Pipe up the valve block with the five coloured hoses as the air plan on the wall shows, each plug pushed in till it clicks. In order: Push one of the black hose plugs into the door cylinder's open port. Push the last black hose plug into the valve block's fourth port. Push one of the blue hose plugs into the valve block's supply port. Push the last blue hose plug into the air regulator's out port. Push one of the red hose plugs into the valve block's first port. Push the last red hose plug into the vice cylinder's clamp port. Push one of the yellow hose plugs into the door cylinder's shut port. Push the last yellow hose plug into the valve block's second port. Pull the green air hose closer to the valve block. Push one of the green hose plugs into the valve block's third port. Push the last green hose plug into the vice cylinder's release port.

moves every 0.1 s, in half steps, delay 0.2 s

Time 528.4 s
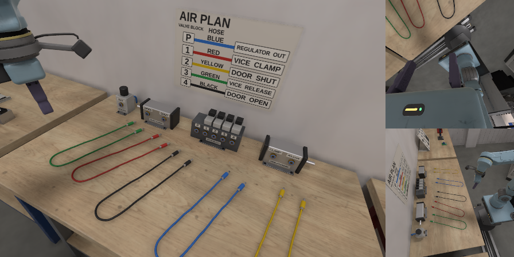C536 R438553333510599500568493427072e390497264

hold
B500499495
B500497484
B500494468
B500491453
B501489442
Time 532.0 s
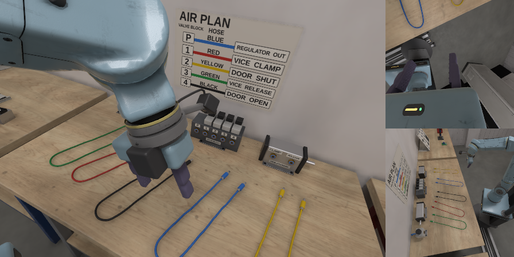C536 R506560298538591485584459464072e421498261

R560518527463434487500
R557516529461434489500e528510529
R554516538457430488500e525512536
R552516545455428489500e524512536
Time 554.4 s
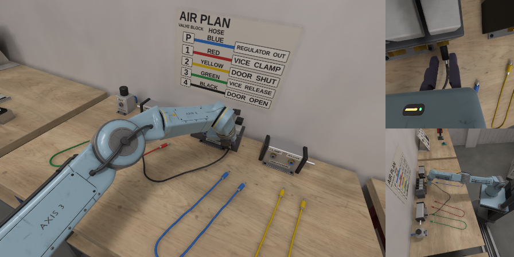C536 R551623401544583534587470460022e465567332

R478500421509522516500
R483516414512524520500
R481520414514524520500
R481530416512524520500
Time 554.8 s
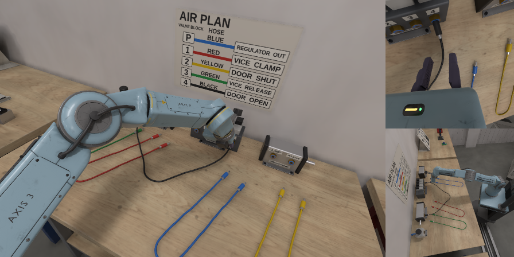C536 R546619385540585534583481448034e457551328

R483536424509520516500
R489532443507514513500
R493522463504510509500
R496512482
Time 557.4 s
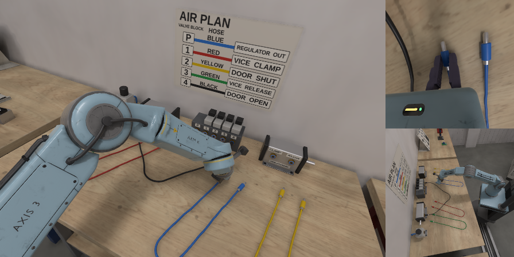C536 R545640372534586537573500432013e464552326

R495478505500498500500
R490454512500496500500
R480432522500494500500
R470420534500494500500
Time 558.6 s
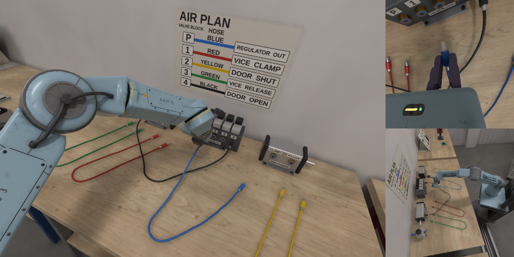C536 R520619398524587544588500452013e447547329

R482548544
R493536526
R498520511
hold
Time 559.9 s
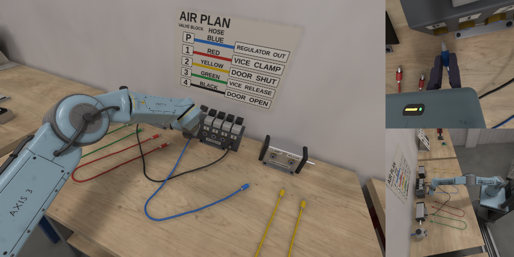C536 R514629415521587545591500459013e450562336

R507498517
R508500519
R508500521
R508500521
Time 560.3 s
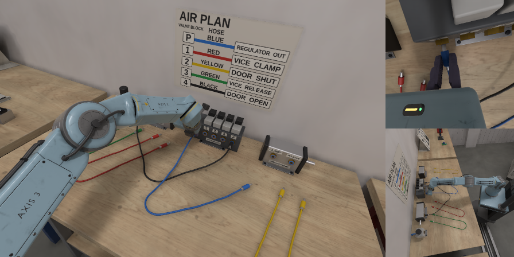C536 R516629418521587545591500459013e453567337

R508500519
hold
R502500510
R501500504
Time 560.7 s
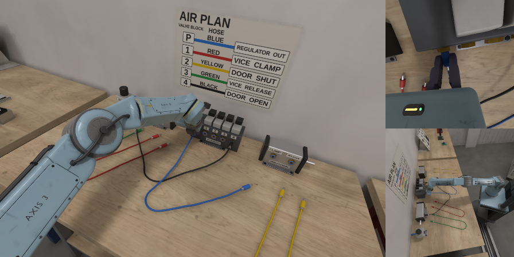C536 R517629420520587544591499460013e455569337

R498500500504500499500
R497500496
hold
hold
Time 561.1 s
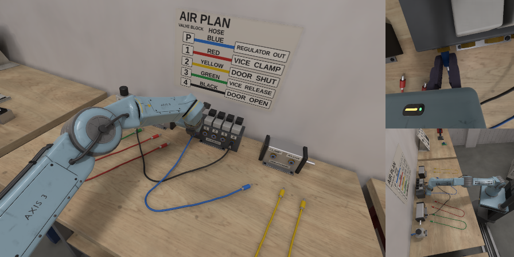C536 R517630420521587546591500459013e454568337

R497498496500500500514
R499498496500500500509
hold
R499496496
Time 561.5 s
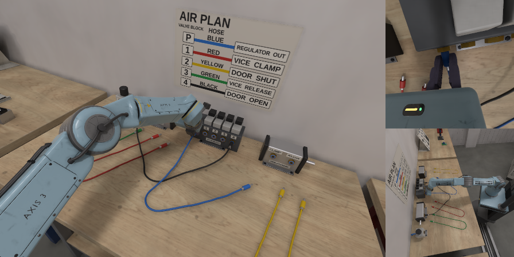C536 R517630420521586546591500459017e453567337

R496480491
R494458479
R502448457500506500500
R516450436500514500512
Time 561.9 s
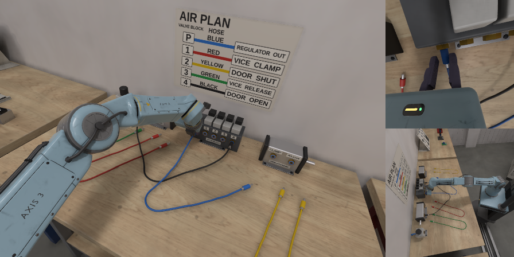C536 R516626418521586546591500459022e452562335

R537470419498522500500
R556492411498530502500
R567506407500534502500
R567506407500534500500
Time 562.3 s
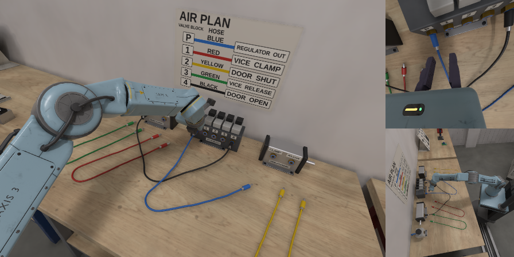C536 R521618403526587543586500448034e449550331

R565504406500534500500
R565506407498534500500
R567508405498534500500
R563512408500532500500
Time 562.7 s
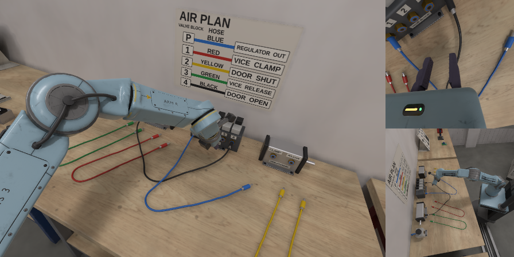C536 R536619383535587535569501428034e452547328

R560522415500530498500
R554532424500526498500
R540534443500520500500
R525524460500512500500
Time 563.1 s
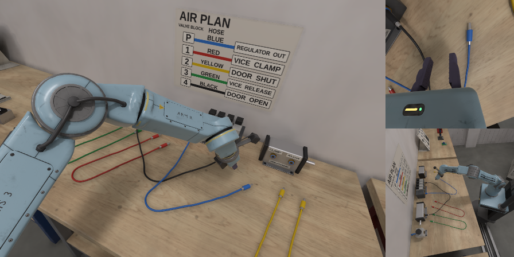C536 R549623364543587525550500414034e458548326

R513514481498506500500
hold
R498500500500500500500
hold
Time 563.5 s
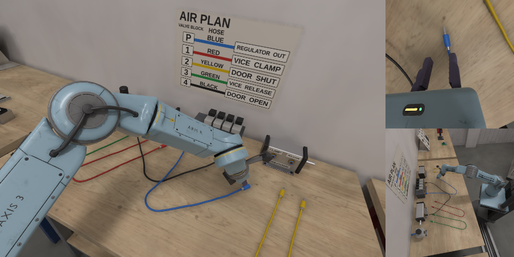C536 R554628356545587521543500410034e460550326

R500500500
hold
hold
R513518506500500500493
R527538511500498500500
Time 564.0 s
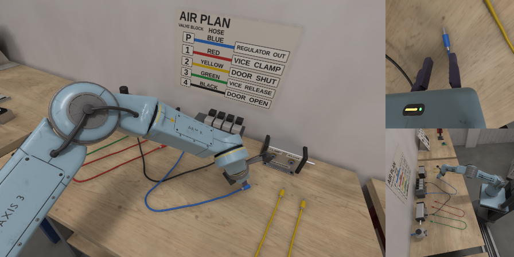C536 R554628356545587521543500410034e460549326

R531544512
R524538509
R518534507
R514532507
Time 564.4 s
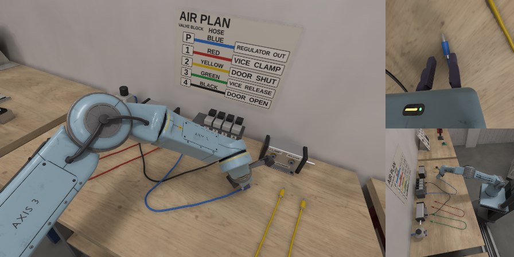C536 R559635358544587522544500410027e467557327

R505516507
R501506504
hold
hold
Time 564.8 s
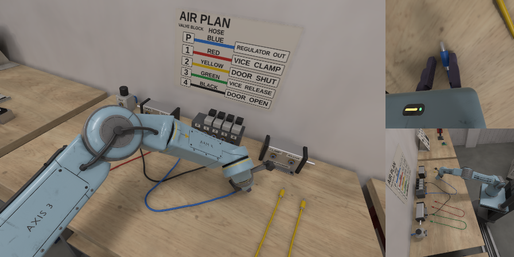C536 R562640360544587522544500410027e469561328

R500500500500498500473
hold
hold
hold
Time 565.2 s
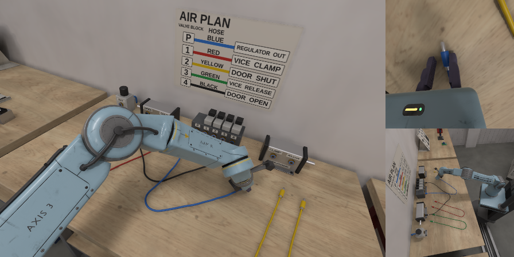C536 R562640360544587522545500411023e469561328

hold
hold
R498496500
R493478505500498500500
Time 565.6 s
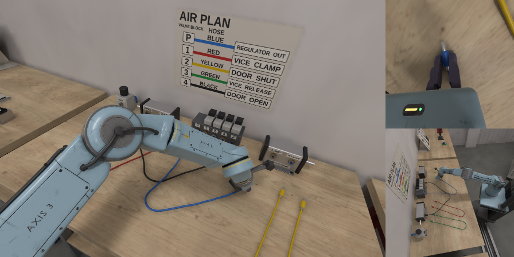C536 R562640360544587522545500411013e469561328

R486454511500496500500
R475432517500492500500
R466414525500488500500
R455410531500488500500
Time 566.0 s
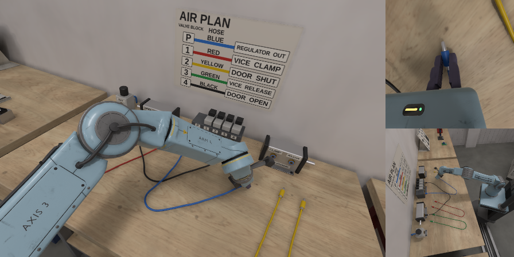C536 R560633362544587523547500412012e465555327

R448416537500486502500
R438424547500484502500
R433436550500482502500
R422452558500480502500
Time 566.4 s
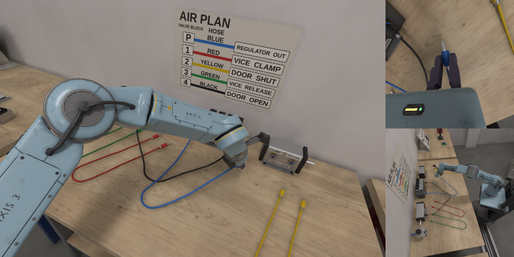C536 R549614369541587528556501417012e455544325

R418464561500480502500
R414480562502480502500
R413490564502480500500
R409494565500480500500
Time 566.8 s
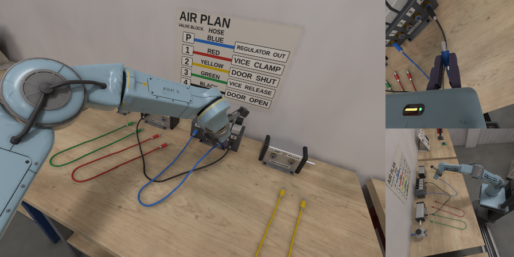C536 R532605382535587534567502426012e445539324

R411496565500480502500
R413496564500478502500
R413496564502478502500
R411498565502480502500
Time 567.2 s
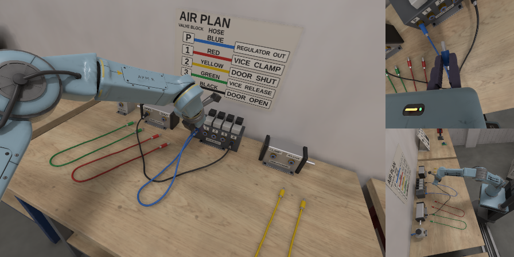C536 R512603396529587540578503437013e436539326

R412498562500480502500
R414498562500480502500
R422498556502482500500
R437498543500486500500
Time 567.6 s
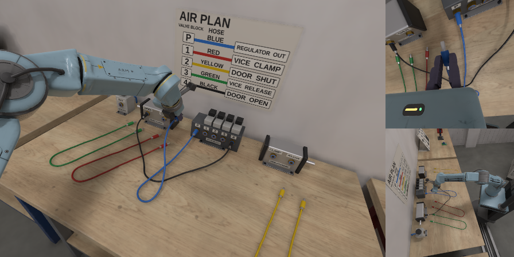C536 R493603410522587545587504451013e429541328

R457498529500492502500
R480498514500496502500
hold
hold
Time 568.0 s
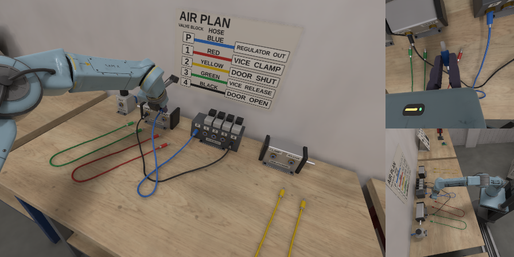C536 R481602418517587547591505458013e426543329

hold
B500501500
B497506500
B492515500
B488527500
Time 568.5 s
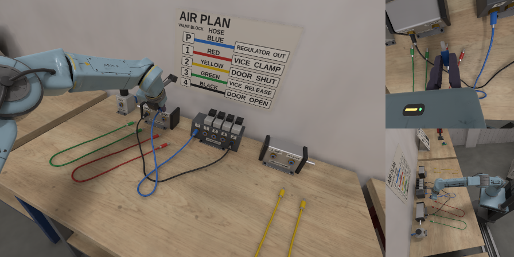C536 R481602418517587547591505459013e425543330

B483537500
B478545500
B476552500
B474556500
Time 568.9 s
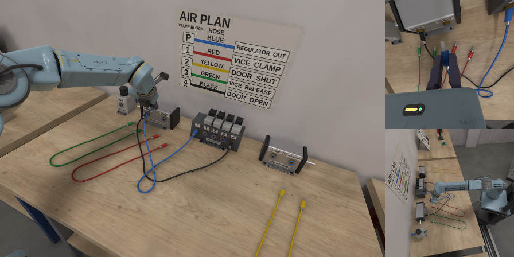C536 R468602424517587547591505459013e410543337

B473557500
B473558500
R500502502 B474555500
B476550500
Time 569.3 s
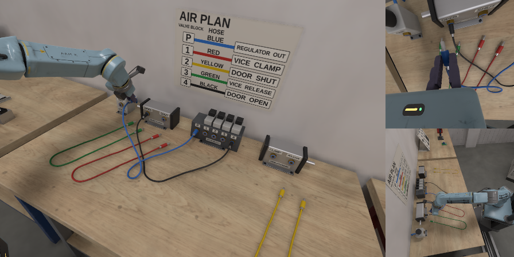C536 R443602435517587547591505459013e385543348

B480543500
B484535500
B488525500
B493514500
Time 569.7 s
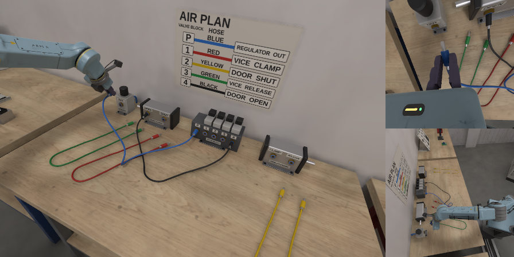C536 R421602445517587547591504459013e365543357

hold
hold
hold
hold
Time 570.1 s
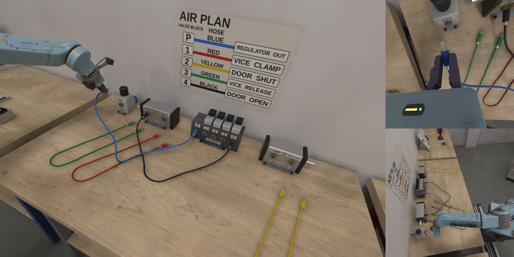C536 R416602447517587547591505459013e361543358

hold
hold
R500520502
R503544505
R504570511
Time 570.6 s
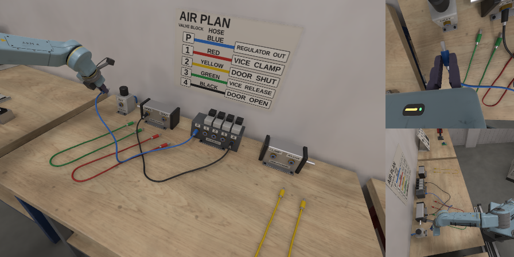C536 R417602447517587547591505459013e361543359

R506580511
R506586511
R504582511
R505560515
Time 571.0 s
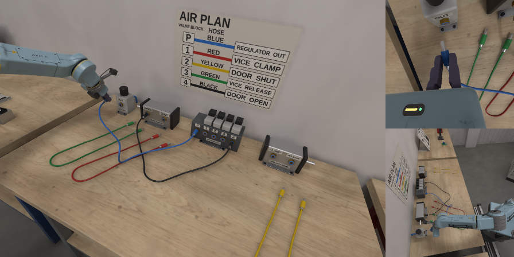C536 R418618449517587547591505459013e363552364

R507534517
R506514511
R501504504
hold
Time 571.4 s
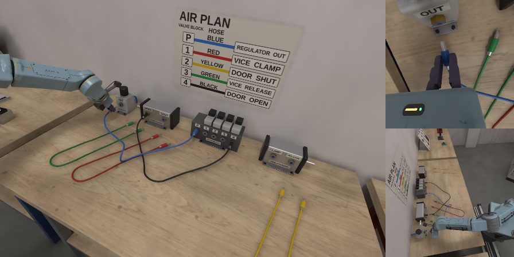C536 R419630452517587547591505459013e365559367

hold
hold
hold
hold
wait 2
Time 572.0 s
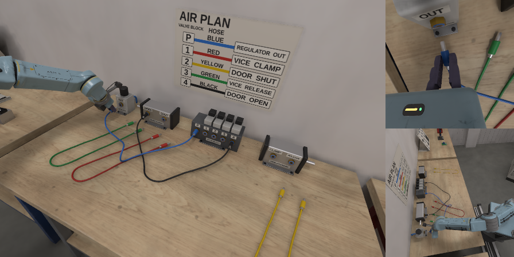C536 R419630453517587547591505459013e365559367

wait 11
R504500509
R508498519498502500500
R510500520
R507500517498500500500
R507500513
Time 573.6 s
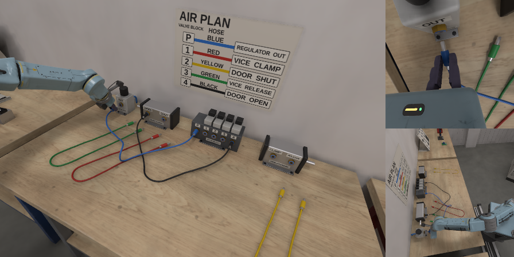C536 R420630456517587546591504458013e367562368

R504500511
R504500511
R506498511
hold
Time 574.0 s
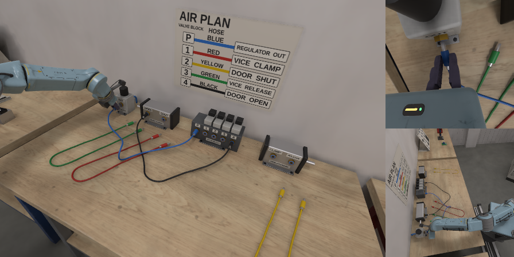C536 R421629458517588545591504458013e370566369

hold
R500498502
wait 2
R501498506
R504498511
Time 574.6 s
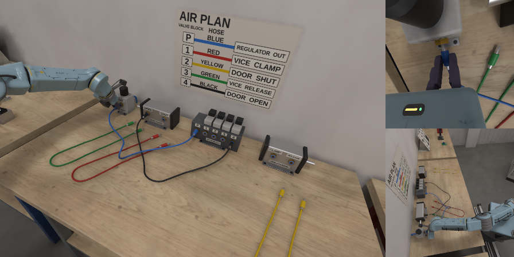C536 R422630459516588545591504458013e371567369

R507498515
R507498515
R507500515
R507500517
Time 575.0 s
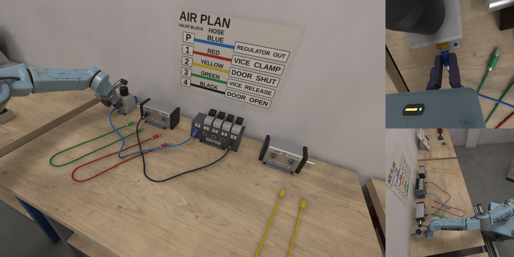C536 R423629461516588544591504459013e373569370

hold
hold
R502500508
R501500504
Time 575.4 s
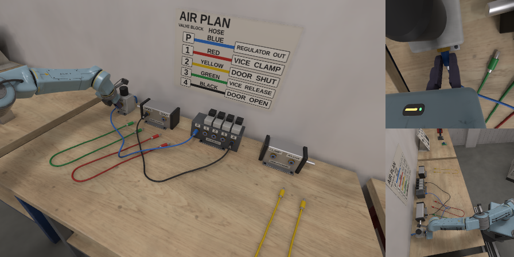C536 R423629462516588544591504459013e374571370

R500500498
R497500495
hold
hold
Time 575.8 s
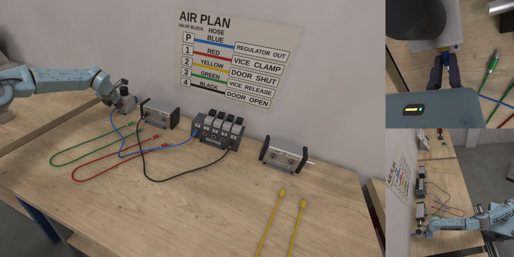C536 R423630462517587546591504458013e373569370

R499498494498500500514
R499498494498500500509
R501498494
R501498496
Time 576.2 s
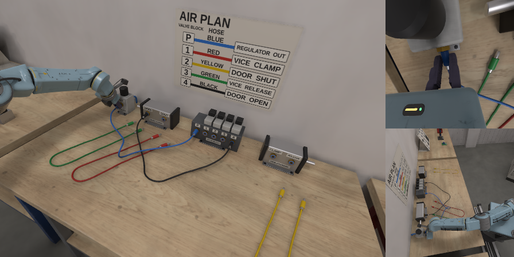C536 R423629461517588545591504458022e372569370

R498480490
R492458481500502500500
R487446466500508500500
R482452453500516498511
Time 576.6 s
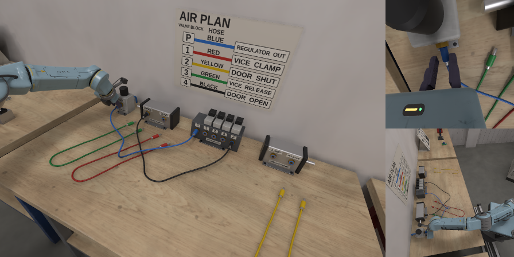C536 R422625459517588545590504457022e370564368

R483472446500526498500
R485496446499534496500
R487508445497538496500
R485512446497538496500
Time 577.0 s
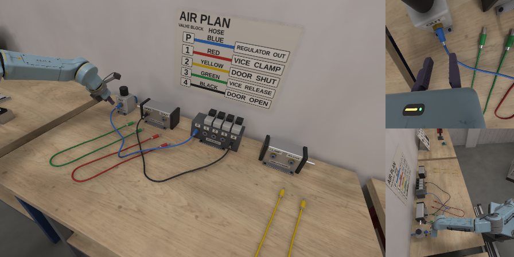C536 R419619448526587541581503442033e357553364

R484516442499536496500
R482520440499534496500
R486516450499526496500
R489514465498518498500
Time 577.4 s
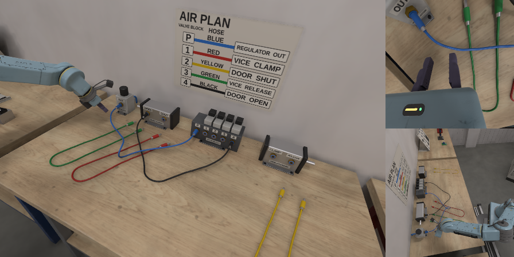C536 R415622435538587531562501422033e343552362

R495508483
R499502494
hold
hold
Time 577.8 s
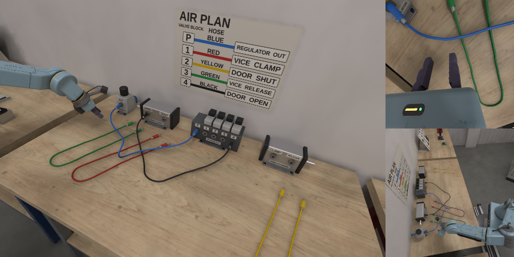C536 R414624430541587527556500417033e339553362

B501499500
B503494500
B507484500
B512473500
B517463499
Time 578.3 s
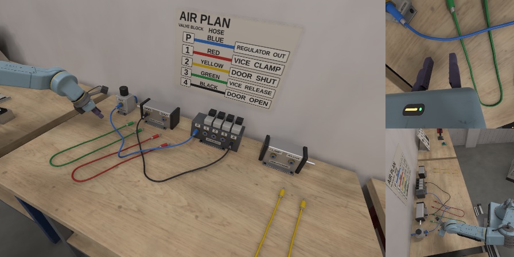C536 R415624429541587527556499417033e342553360

B521456499
B525449499
B527444499
B526443499
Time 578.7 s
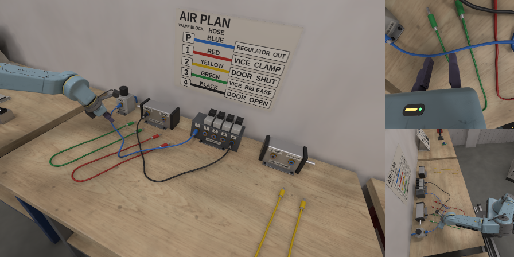C536 R433624422541587527556499417033e361553352

B527443500
B527445500
B524449499
B521456499
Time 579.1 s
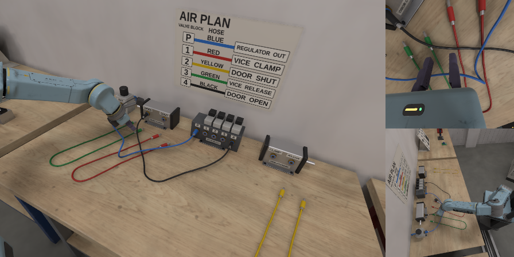C536 R459624410541587527556500417033e386553341

B517464500
B512473500
B506488500
hold
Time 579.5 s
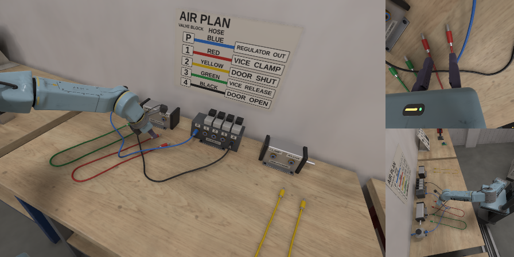C536 R478624401541587527556500417033e403553333

hold
hold
hold
hold
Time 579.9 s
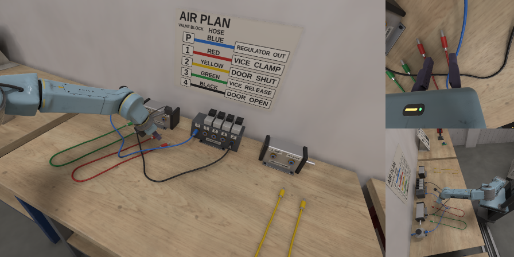C536 R479624401541587527556500417033e403553333

hold
hold
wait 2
R504518507500500500494
R509536513
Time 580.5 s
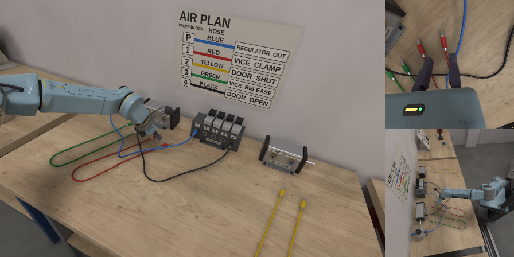C536 R479624401541587527556500417033e404553333

R514548518502500500500
R514548518
R511544514
R512534510
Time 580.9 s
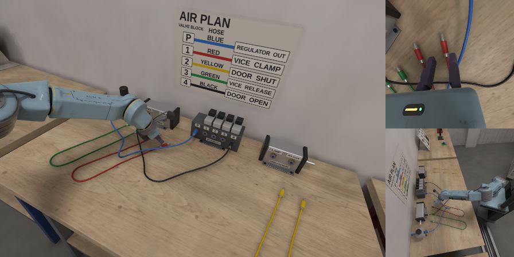C536 R482633404541587528556500417027e407560337

R512528508
R510526508
R505514507
R501504504
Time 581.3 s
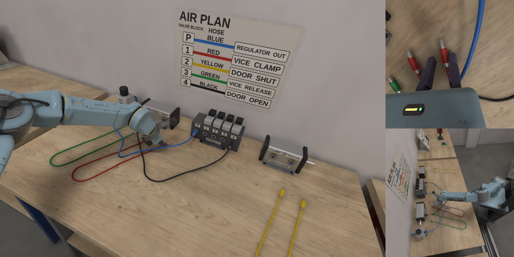C536 R484640406541587528556500417027e409565339

hold
hold
R500500500500500500473
hold
